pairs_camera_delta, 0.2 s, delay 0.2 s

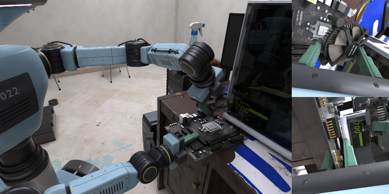R 169 143 610, 84 -29 45, -4 -87 -49, 14. L 228 17 600, 48 55 69, 65 -74 14, 71. Camera 431, -3 -88 -48

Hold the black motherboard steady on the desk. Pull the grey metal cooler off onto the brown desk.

R: position x=+0 y=+2 z=+1 rotation rx=+0.0 ry=-0.1 rz=+0.1 grip=-14 | L: position x=-2 y=-3 z=+5 rotation rx=+0.1 ry=+0.0 rz=+0.0 grip=-10
